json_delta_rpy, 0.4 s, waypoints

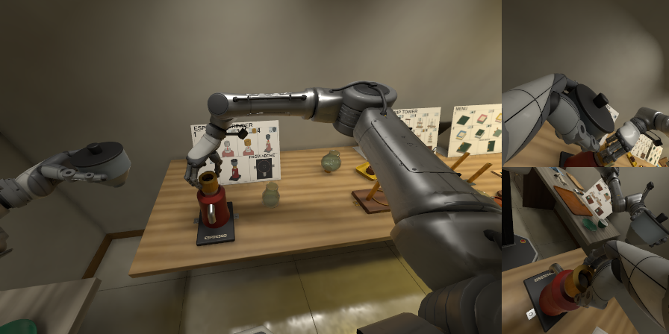R 564 33 223, 0 -2 -100, -44 90 -1, 52, tips 13 16 134, 26 84 135, 6 84 135, -11 45 62. L 563 280 338, 15 -98 -15, -99 -15 0, 98, tips 9 6 133, 25 -109 135, 7 -107 135, -11 -107 132. Base. Head -13 39. Camera 139 -17 607, 75 -17 -63, -22 -98 0

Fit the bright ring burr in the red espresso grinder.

{"right": {"position": {"x": -0.1, "y": -0.5, "z": 0.2}, "rotation": {"roll": 0.6, "pitch": -0.7, "yaw": -38.5}, "grip": 0.36, "thumb": {"thumb_x": -0.1, "thumb_y": 19.4, "thumb_z": -3.5}, "index": {"index_x": -0.9, "index_y": -10.7, "index_z": -1.0}, "middle": {"middle_x": 0.2, "middle_y": -9.5, "middle_z": -2.0}, "ring": {"ring_x": 0.0, "ring_y": 1.9, "ring_z": -1.9}}, "left": {"position": {"x": -0.2, "y": 0.4, "z": 0.2}, "grip": 0.80, "thumb": {"thumb_x": -4.0, "thumb_y": -44.0, "thumb_z": 0.0}, "index": {"index_x": -0.5, "index_y": 19.5, "index_z": 3.0}, "middle": {"middle_x": -0.9, "middle_y": 18.5, "middle_z": -0.9}, "ring": {"ring_x": 0.8, "ring_y": 5.5, "ring_z": 0.4}}, "base": {"forward": 0.0, "left": -0.1, "turn_left": 0.0}}
